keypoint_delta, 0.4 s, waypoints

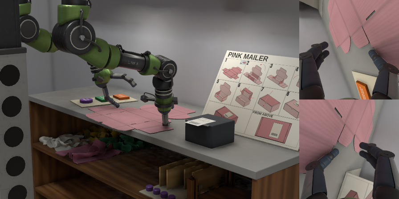R 66 436 1734, 13 61 78, 10 -79 61, 50, tips 0 -35 146, 12 33 146, -12 33 146. L -108 415 2000, 78 62 -13, -61 79 11, 100, tips 0 59 146, 12 -58 147, -12 -58 147. Base. Camera 476, 0 21 98, 100 0 0

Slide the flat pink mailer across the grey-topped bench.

R467502476488505498481494507t500493501i500500500m500500500 L437501453495508510509494523t500509498i500500500m500500500 B500500500
